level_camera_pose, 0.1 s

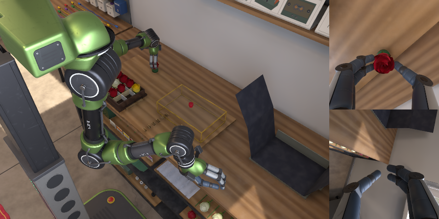R 154 917 547, 76 62 -20, 60 -79 -16, 13, tips 0 -15 146, 12 14 146, -12 14 147. L -90 1099 1479, 0 100 0, 15 0 99, 40, tips 0 28 145, 12 -29 146, -12 -28 146. Base. Camera 1164, -2 71 70, 100 3 0
R539729387576562480560421484013t500500500i500500500m500500500 L477775620500600500515500599040t500500500i500500500m500500500 B500500500

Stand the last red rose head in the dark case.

R539729387576562480560421484012 L477773619500600500515500599025t500492498i500507499m500505499
